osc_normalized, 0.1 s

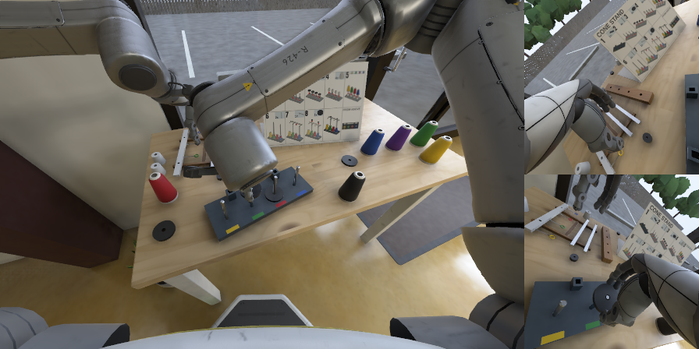R 419 25 114, 1 -1 -100, 99 -12 1, 52, tips 12 14 134, 26 82 135, 7 81 135, -11 45 64. L 558 155 185, 0 0 -100, -96 28 0, 60, tips 12 -12 134, 26 -89 136, 7 -89 135, -11 -43 71. Base. Camera 134 0 476, 67 -1 -74, -2 -100 0

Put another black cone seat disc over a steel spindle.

[0.000, 0.000, -0.038, 0.000, 0.000, 0.000, 0.29, 0.000, 0.000, 0.000, 0.000, 0.000, 0.000, 0.000, 0.000, 0.000, 0.000, 0.000, 0.000, 0.000, 0.000, 0.000, 0.000, 0.000, 0.000, -0.17, 0.000, 0.000, 0.000, 0.000, 0.000, 0.000, 0.000, 0.000, 0.000, 0.000, 0.000, 0.000, 0.000, 0.000, 0.000]
